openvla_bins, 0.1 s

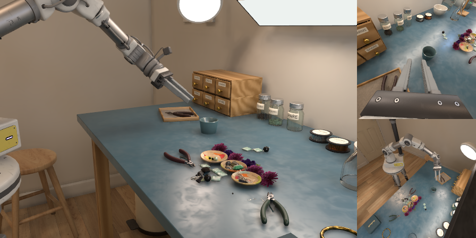R 32 -70 1113, 75 64 -13, -37 26 -89, 26. Camera 329, -1 -96 -27

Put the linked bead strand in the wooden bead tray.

138 132 113 128 125 126 83
